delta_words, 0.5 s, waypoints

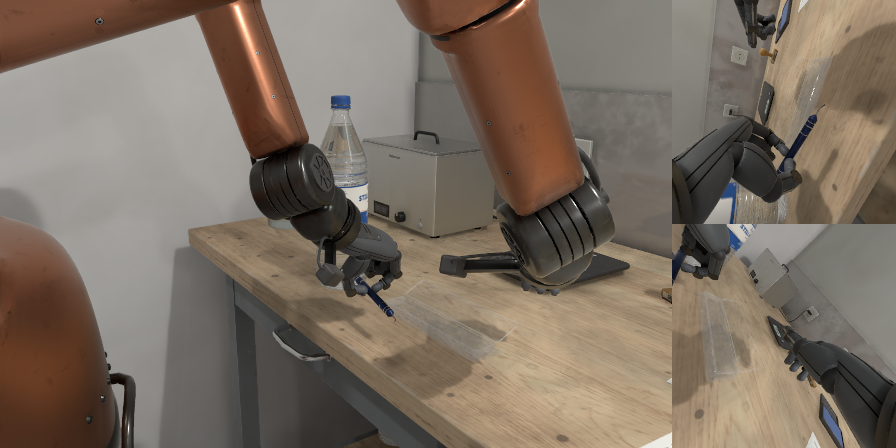R 215 279 621, 10 95 29, 32 -31 89, 0, tips 54 80 67, 20 68 88, 4 71 93, -11 66 89. L 42 300 726, -7 92 38, -92 9 -39, 2, tips 15 -27 90, 16 -44 92, 5 -37 56, -9 -35 50. Camera 1167, 0 27 96, 100 1 0

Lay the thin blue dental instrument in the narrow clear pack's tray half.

R near 1 tipaway 0t499500500i500500500m500500501r500501502 L right 76 down 18 away 4 tipaway 1 ccw 8 close 2t500498499i501504498m500500499r500500499
